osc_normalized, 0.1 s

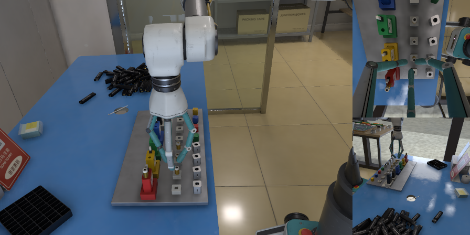R 480 67 71, 1 1 -100, -93 36 0, 21, tips 0 -17 199, 15 8 200, -15 8 199. Base. Camera 338 584 538, 20 -82 -54, -98 -20 -6

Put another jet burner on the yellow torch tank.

[-0.003, -0.002, -0.003, 0.000, 0.000, 0.000, 0.77, 0.000, 0.000, 0.000, 0.000, 0.000, 0.000, 0.000, 0.000, 0.000, 0.000, 0.000, 0.000]
